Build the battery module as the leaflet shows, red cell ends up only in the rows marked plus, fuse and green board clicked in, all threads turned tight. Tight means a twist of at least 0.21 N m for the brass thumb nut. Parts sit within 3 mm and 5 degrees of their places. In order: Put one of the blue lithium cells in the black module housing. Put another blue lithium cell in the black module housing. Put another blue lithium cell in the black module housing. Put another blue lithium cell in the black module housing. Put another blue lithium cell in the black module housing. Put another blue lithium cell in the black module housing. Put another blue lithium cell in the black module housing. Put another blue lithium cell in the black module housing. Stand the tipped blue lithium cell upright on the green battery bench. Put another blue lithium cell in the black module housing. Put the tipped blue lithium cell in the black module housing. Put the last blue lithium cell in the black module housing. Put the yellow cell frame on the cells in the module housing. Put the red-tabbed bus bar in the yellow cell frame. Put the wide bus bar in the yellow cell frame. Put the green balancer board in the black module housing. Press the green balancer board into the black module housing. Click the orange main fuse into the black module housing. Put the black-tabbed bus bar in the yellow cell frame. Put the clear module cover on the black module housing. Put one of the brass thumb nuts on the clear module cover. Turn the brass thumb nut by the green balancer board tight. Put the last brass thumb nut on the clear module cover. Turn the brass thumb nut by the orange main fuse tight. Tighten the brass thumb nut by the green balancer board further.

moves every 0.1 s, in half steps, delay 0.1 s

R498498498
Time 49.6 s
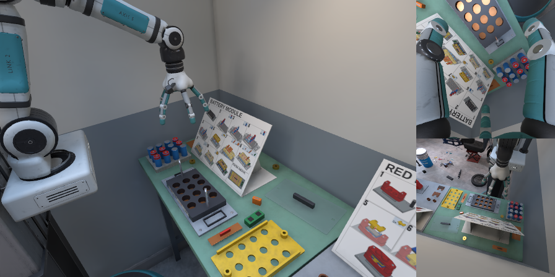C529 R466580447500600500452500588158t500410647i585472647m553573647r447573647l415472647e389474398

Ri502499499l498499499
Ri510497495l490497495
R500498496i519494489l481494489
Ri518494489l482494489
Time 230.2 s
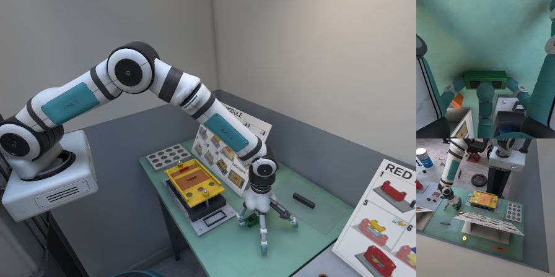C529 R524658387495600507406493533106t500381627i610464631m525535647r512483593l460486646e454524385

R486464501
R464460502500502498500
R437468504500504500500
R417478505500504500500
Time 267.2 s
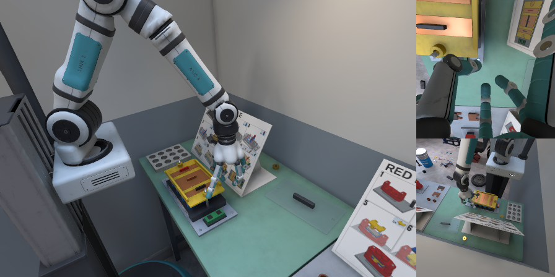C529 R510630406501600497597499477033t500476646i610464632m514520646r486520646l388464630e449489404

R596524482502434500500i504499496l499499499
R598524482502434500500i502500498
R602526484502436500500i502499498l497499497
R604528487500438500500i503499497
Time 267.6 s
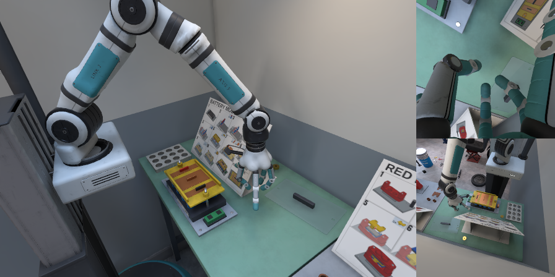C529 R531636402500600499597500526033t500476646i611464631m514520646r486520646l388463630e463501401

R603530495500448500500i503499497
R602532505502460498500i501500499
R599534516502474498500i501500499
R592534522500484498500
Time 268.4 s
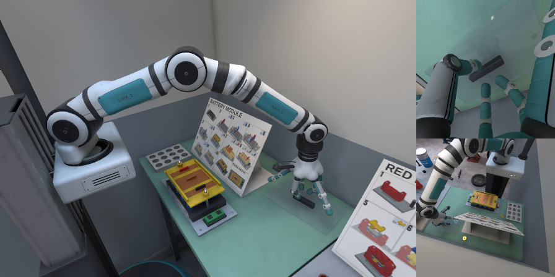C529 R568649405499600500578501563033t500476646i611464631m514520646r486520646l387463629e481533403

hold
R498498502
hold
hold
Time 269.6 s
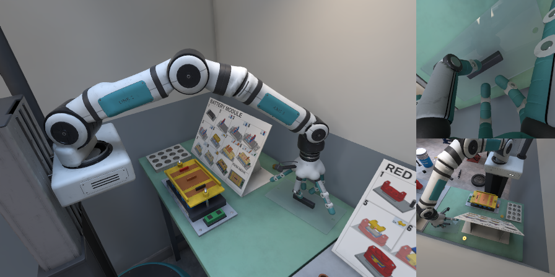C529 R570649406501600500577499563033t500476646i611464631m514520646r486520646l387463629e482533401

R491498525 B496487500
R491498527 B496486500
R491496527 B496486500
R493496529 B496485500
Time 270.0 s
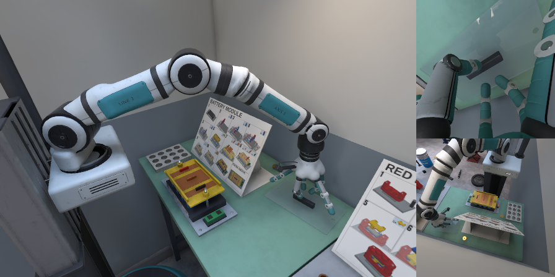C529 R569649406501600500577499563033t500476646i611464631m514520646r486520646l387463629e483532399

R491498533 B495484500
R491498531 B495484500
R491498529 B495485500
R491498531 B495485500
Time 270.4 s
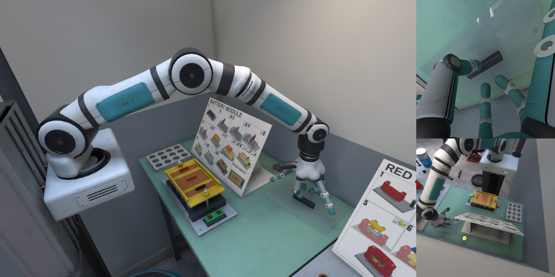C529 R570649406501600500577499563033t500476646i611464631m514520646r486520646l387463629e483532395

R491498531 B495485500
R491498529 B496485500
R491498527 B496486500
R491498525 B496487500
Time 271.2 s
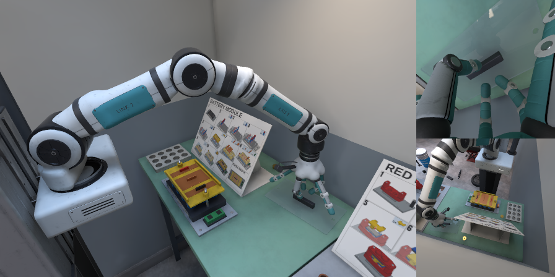C529 R569649406501600500577499563033t500476646i611464631m514520646r486520646l387463629e485531389

R495498512 B498494500
R495498508 B498495500
R497498506
hold
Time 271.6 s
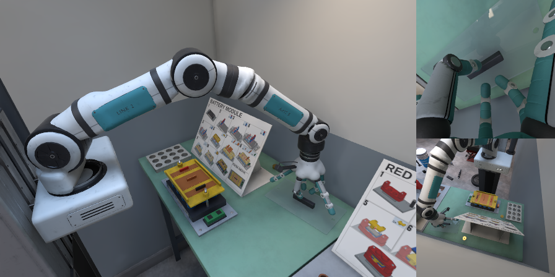C529 R569649406501600500577499563033t500476646i611464631m514520646r486520646l387463629e485531388

hold
hold
hold
hold
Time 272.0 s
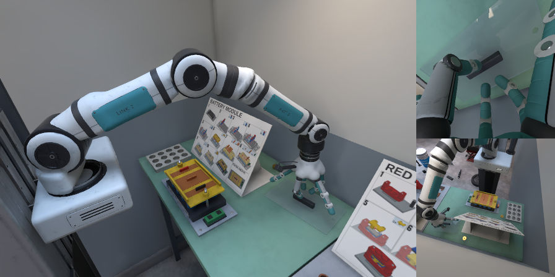C529 R569649406501600500577499563033t500476646i611464631m514520646r486520646l387463629e485531388

R498510496t500503500m498498500r501498500
R499522494t500504500m498496500r502497500
R498530496t500504500m498496500r502497500
R498528498t500504500m497496500r503496500
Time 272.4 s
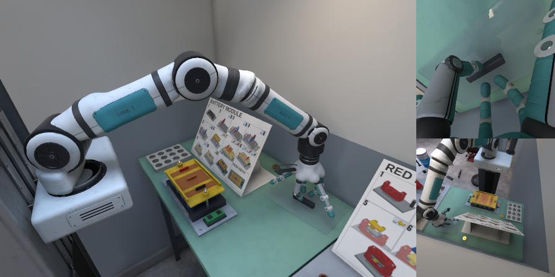C529 R570652406501600500577499563028t500479646i611464631m513518646r487518646l387463629e486533387

R498524498t500504500m497496500
R498514498t500504500m497496500r503496500
R498506500t500504500m497496500r503496500
R498500500t500504500m497496500r503496500
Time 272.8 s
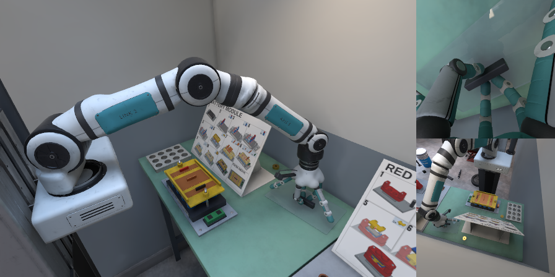C529 R570657405501600500577499563017t500484646i611464631m510513647r490514647l387463629e487536388

Rt500504500m500500499r503496500
Rt500501499m499499499r501499499
Rt500510494i500500499m494491494r505492494l503501502
Rt500519487i497501502m489484489r510485488l506502505
Rt500524483i495502504m486480485r513481485l506502505
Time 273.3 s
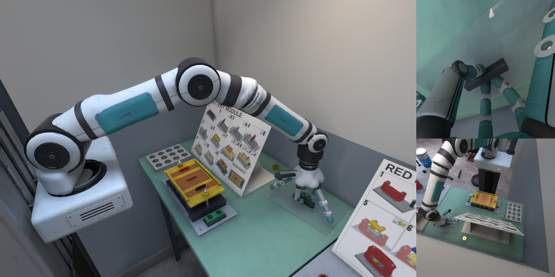C529 R569657405501600500577499563013t500486646i611464631m509512646r492512647l388463630e487537388

Ri495502504l506502505
Ri497501503m489482486l506502505
R498490498i498500501l506502504
R494474497500502500500r511483487l506502504
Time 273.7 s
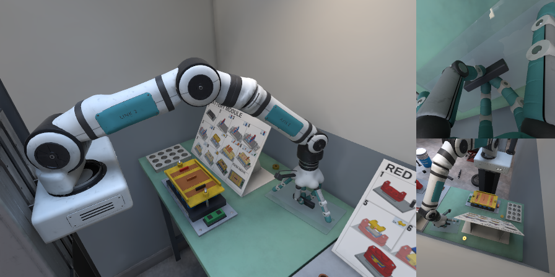C529 R569658405500600500577500563010t500487645i601468639m507511645r493511645l396466637e487536388

R487456493500504500500i498500501l506502504
R464440480500508500500i496502503l506502504
R443434468500512500500i495502503r511482487l507502504
R426436460500516502500l507502504
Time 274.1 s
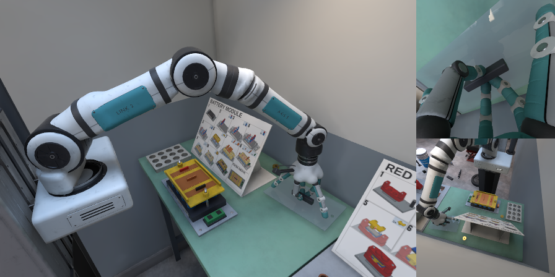C529 R566650404501600500579499561010t500487645i599468640m507511645r493511645l403468641e484527386

R416442457500516502500i498500501m490482487l506502503
R412446457502516500500i498501501l504502502
R410450458502518502500
R406454460500516502500
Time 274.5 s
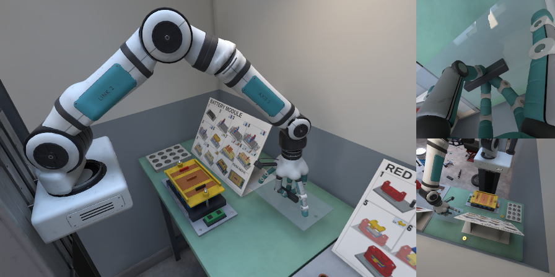C529 R549637395501600501586499551010t500487645i595469643m507511645r493511645l410470645e473507382

R405456468500512502500i498501501r510482487
R403458484
R401464502500500502500
R401472524500496502500i498500501m490481487
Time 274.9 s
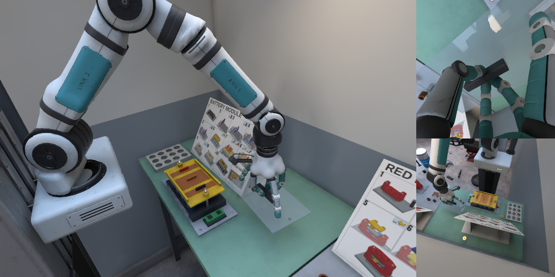C529 R529628389501600501590499543010t500487645i593470644m507511645r493511645l410471645e459492378

R403480540
R404486552498498502500
R408488557498496502500
R409492559500496502500
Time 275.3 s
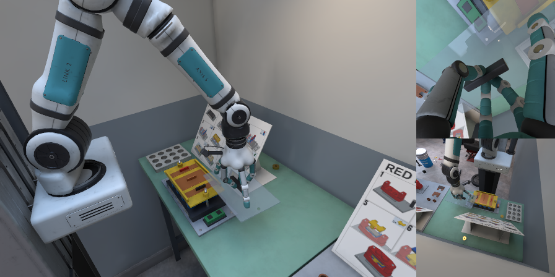C529 R505624399501600500589499545010t500487645i591470645m507510646r493511645l410471645e442481381

R411494561502496500500
R409496561502496500500
R411496561500496502500
R413500561500496502500
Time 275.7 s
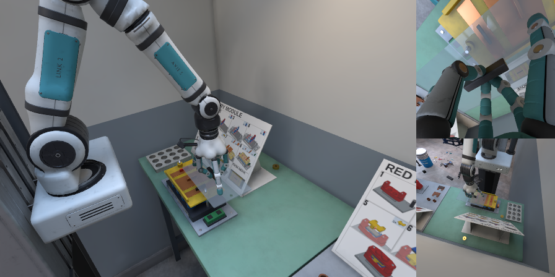C529 R486623412501600500588499548010t500487645i591470645m507510646r493511645l410471645e431478385

R420504558502494500500
R435506546t500524483m491481487r509481487
R455506529502498502500
R478502514
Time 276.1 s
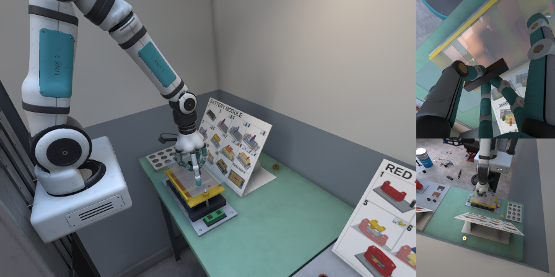C529 R472624423501600500586499550010t500487645i591470645m507510646r493510645l411471645e426477388

R494500503
hold
hold
hold
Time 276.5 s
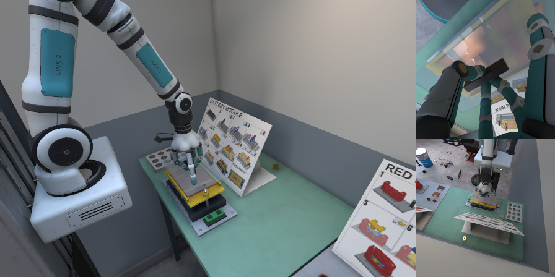C529 R469625425500600500586500551010t500487645i591470645m507510646r493510646l411471645e426477389

R500500496500498500500
R500502496
R500506496
R500508498m492480487r508481487
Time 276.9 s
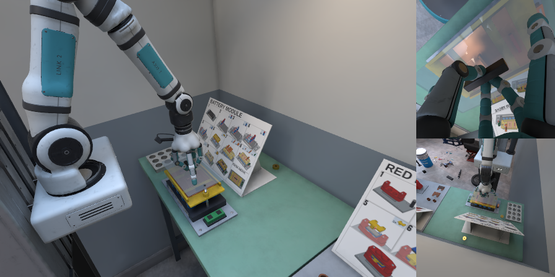C529 R469626425500600500586500551010t500487645i591470645m507510646r493510646l411471645e427477390

R500508498
R500508498
R498510496
R498510496
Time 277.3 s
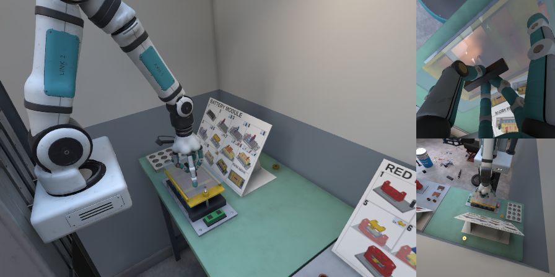C529 R469628425500600500586500551010t500487646i591470645m507510646r493510646l411471645e429478391

R498508496
R500508498
R500508498
R500508498
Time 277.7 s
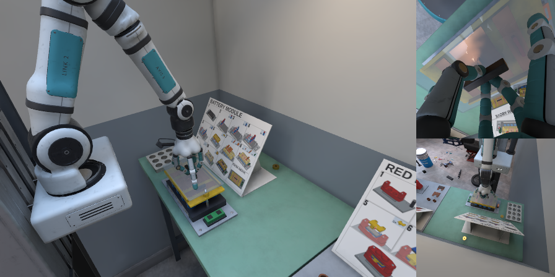C529 R469631425500600500586500551010t500487646i591470645m507510646r493510646l411471645e431479393

R498508496
R498506496
hold
hold
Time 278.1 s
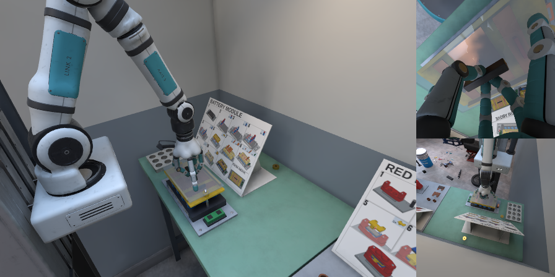C529 R469632425500600500586500551010t500487645i591470645m507510646r493510646l411471645e432480394

R500498498t500513492m496489494r504490494
R500496498t500499500m500499500r500499500
Rm500501500r500501500
R498494498m501501500r500501500
R498482498t500500499r499501499
R498470496m501500499
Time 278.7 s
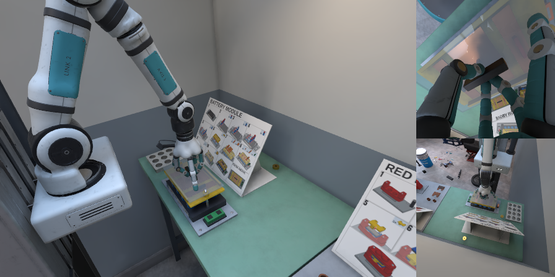C529 R469632425500600500586500551014t500484646i591470645m508512647r492512646l411471645e431480393

R500466496t500496499i501500499m503504499r496504499l498499499
R500468496t500492500i511496493m506507500r495507501l488496494
R500480498t500493501i513496492m505507501r495507501l487496492
R498492498i513496492l485495489
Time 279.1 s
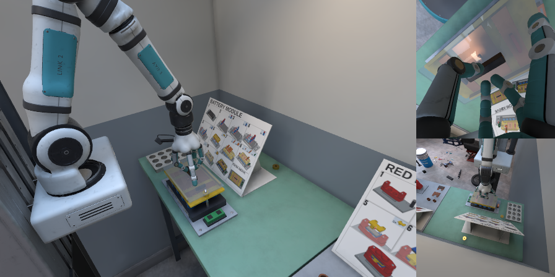C529 R469625425500600500586500551025t500478646i596469642m512516646r488516646l403469642e426477389

Ri512496491l488496490
Ri509497492m501501500l491497493
Rt500487500m504506500r505493500l507502505
Ri504499496r508489495l517505511
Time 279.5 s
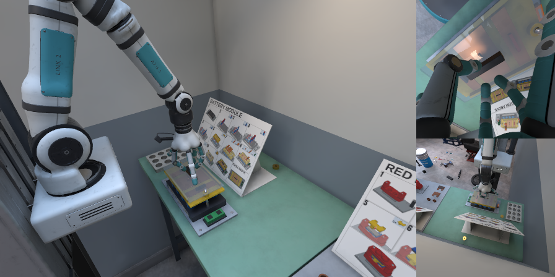C529 R469625425500600500586500551032t500476646i610464632m514519646r486519646l390464632e426477389

Rt500490500i501500498r510486491l517506511
Rr510486490l518506509
Rr509487489l518506508
Rr508488488l519506507
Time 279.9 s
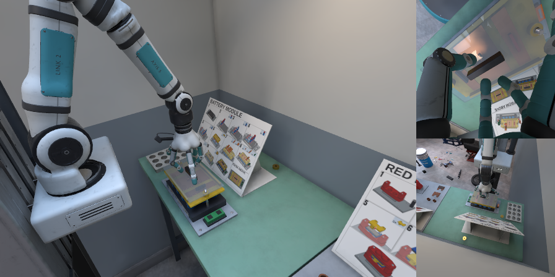C529 R469625425500600500586500551033t500464646i611464630m517524646r496506639l409470643e426477389

Rr508489487l519506505
Rr508490486l519506504
Rr507491486l519506503
Rr506491485l519506501
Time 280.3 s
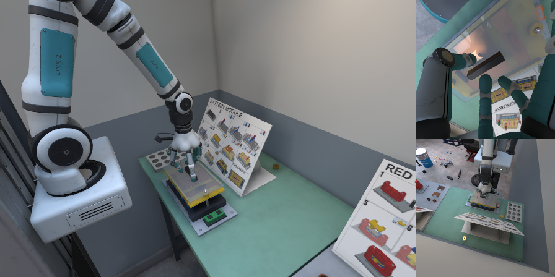C529 R469625425500600500586500551036t500464646i610464630m518525646r507490622l434479651e426477389

Rr505493486l519506500
Rr503496488l519506499
Rt500501499r502498491l517506497
Rt500486499r500500493l501500498
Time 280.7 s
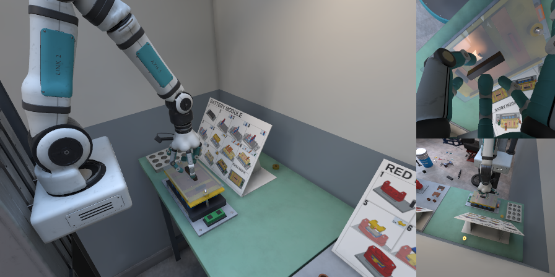C529 R469625425500600500586500551043t500463647i610464630m518525646r513483607l454485652e426477389

Rt500503497r500500493l509503497
Rt500508496r500500493l509503496
Rt500513496r499500493l510503497
Rt500507497
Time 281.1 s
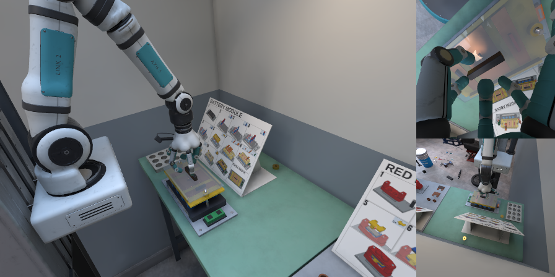C529 R469625425500600500586500551043t500464644i610464630m518525646r513483598l466489649e426477389

hold
hold
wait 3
Ri488504509
Ri483505511
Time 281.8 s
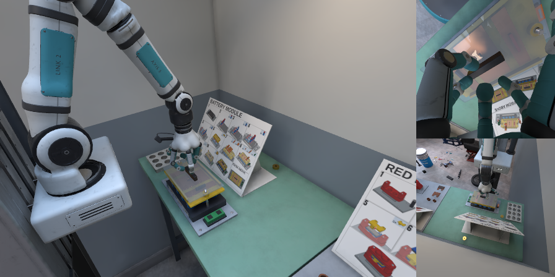C529 R469625425500600500586500551038t500471641i608465632m518525646r512483593l471490647e426477389

Ri483505511
Ri482506509
Ri482506508
Rt500497502i481506507
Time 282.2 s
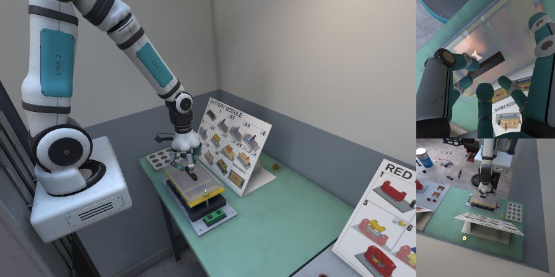C529 R469625425500600500586500551037t500471641i589471644m518525646r512483593l471490647e426477389

Rt500492505i481506505
Rt500493505i481506504
Ri481506503
Ri481506501
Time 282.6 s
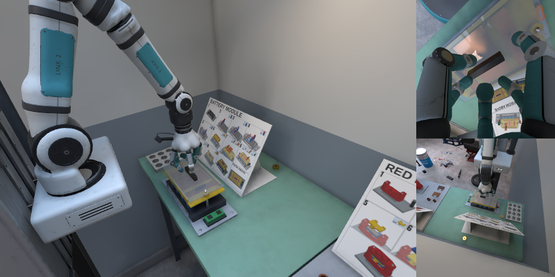C529 R469625425500600500586500551042t500464646i566479650m518525646r512483593l471490647e426477389

Ri481506500
Ri481506499
Ri498501498
Ri484505497
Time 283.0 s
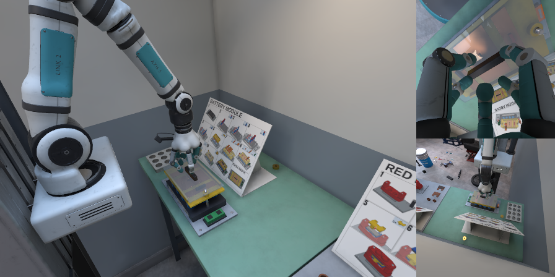C529 R469625425500600500586500551043t500463647i543486650m518525646r512483593l471490647e426477389

Ri489504500
Ri482506495
Ri482506494
Ri483506493
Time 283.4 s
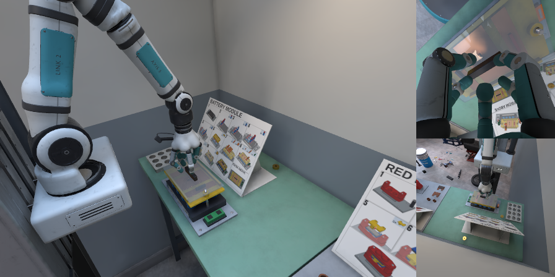C529 R469625425500600500586500551043t500463647i526492646m518525646r512483593l471490647e426477389

Ri484505492
Ri484505491
Ri485505490
Ri486504490
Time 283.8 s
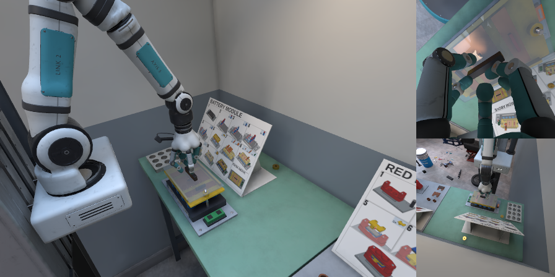C529 R469625425500600500586500551043t500463647i509497638m518525646r512483593l471490647e426477389

Ri488504490
Ri489504491
Ri490503492
Ri491503495
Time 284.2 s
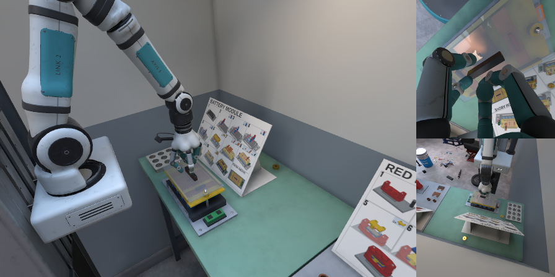C529 R469625425500600500586500551043t500463647i493502625m518525646r512483593l471490647e426477389

Ri492502493
Ri495502495
hold
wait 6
Rt500511503
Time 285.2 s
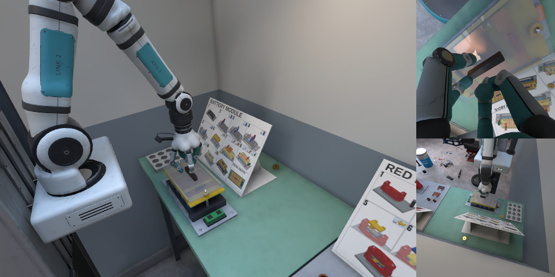C529 R469625425500600500586500551043t500463647i487504621m518525646r512482593l471490647e426477389

Rt500514501
Rt500522494
Rt500526488
Rt500524488
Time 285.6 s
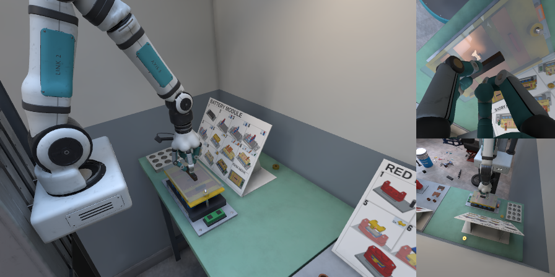C529 R469625425500600500586500551030t500482645i487504621m518525646r512482593l471490647e426477389

Rt500521488
Rt500519488
Rt500518487
hold
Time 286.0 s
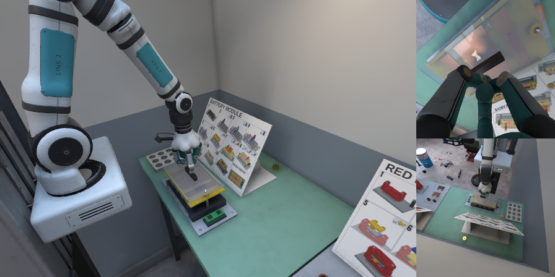C529 R469625425500600500586500551022t500505634i487510618m518525646r512482592l471490647e426477389

hold
hold
Rt500509490
R504498496500498500500
R523496490502490498500t500508491
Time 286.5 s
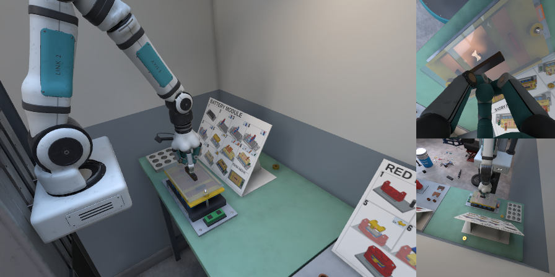C529 R469625425500600500586500551025t500509632i486510617m518525646r512482591l471490647e426477389

R548498485506480499500
R572502481510472497500
R591508477513464495500
R599514474515460493500t500509490
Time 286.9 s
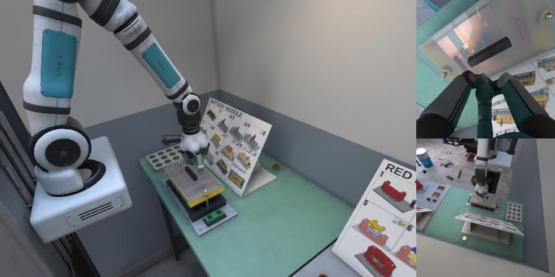C529 R478625423501600504578496562025t500509632i486510617m518525646r512482591l471490647e430478388

R601518474513460493500
R601520474513460491500
R599522474513460489500t500508491
R599522474513460487500
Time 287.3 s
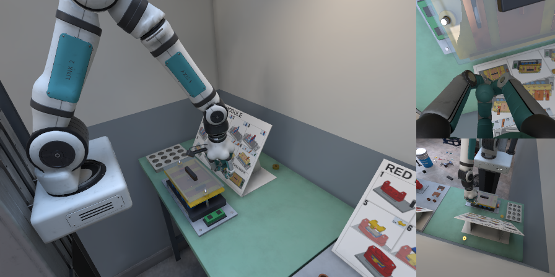C529 R500629418502599515556486581025t500509632i486511617m518525646r512482591l471490647e444484386

R599522476513462487500
R599524480513462487500
R598526484514462485500t500508490
R597528496514464483500t500508491
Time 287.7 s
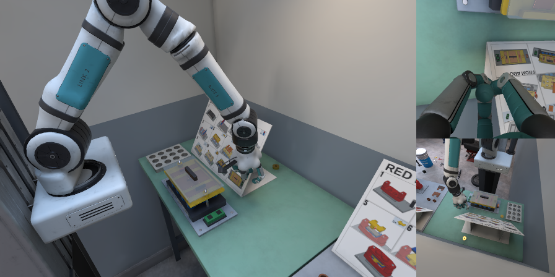C529 R522634414504596526530474592025t500509632i486510617m518525646r512482591l471490647e459493383

R592528510514466483500
R579528528512470485500t500508491
R565528547510474485500
R551528568510474483500
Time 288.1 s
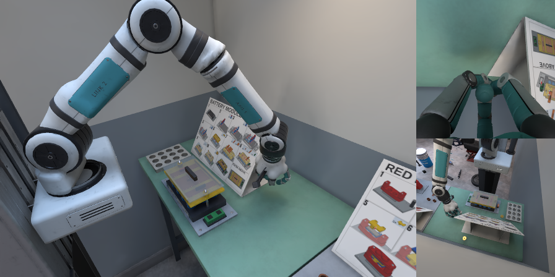C529 R542640416506593536503463593025t500510632i486510617m518525646r512482591l471490647e472505381

R541528585510474483500
R532528594510476483500t500509490
R528526597510476483500
R522524597508478483500t500509491
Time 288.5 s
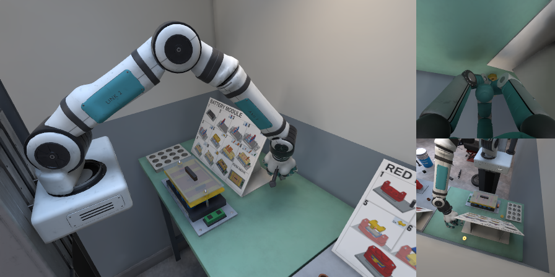C529 R554648435509589545478458588025t500509632i486511617m518525646r512482591l471490647e480520390

R519522590508480483500t500508491
R512516574508484485500
R509510553505488490500
R503502528503494494500t500508491
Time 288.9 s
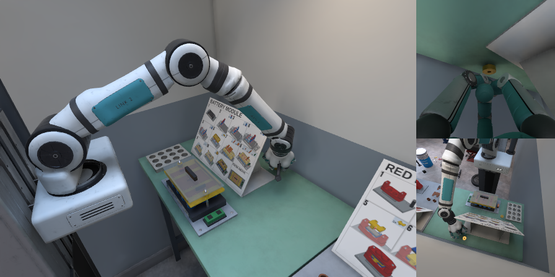C529 R558652451512586550463457582025t500509632i486510617m518525646r512482591l471490647e481527396

hold
hold
hold
hold
